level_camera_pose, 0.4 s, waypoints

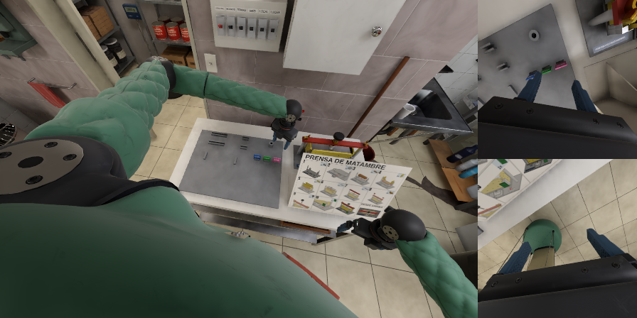R 433 694 93, 0 100 0, 88 0 -48, 110. L 204 681 526, 0 100 0, 70 0 -71, 60. Base. Head 29 57. Camera 856, 0 84 53, 100 0 0
R608673273500600500588500452110 L551670381500600500570500429060 B500500500 E500500

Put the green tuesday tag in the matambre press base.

R608674273500600500588500452110 L542681381500600500594500466060
